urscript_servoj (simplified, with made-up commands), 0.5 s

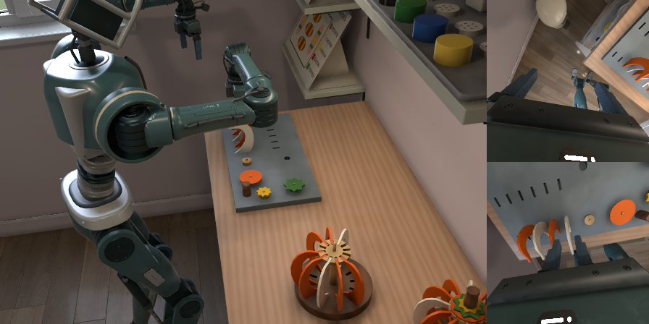R joints 88 18 -87 94 -91 92 98, 445 -21 1019, 0 0 -100, -38 -92 0, 27. L joints 108 64 -97 99 -81 98 -145, 453 344 1106, 0 0 -100, 0 -100 0, 110. Torso joints 451. Base. Camera -226 -1319 1902, 37 72 -59, 86 -50 -7
right: servoj([1.5375, 0.3178, -1.5261, 1.6332, -1.5961, 1.6055, 1.7075])
right: rq_move(193)
left: servoj([1.8809, 1.1127, -1.6939, 1.7243, -1.4136, 1.7026, -2.5274])
left: rq_move(0)
set_torso([0.451])
set_base([0.000, 0.000, 0.0000])

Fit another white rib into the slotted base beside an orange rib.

right: servoj([1.4706, 0.3166, -1.5781, 1.6277, -1.6705, 1.5422, 1.7062])
right: rq_move(207)
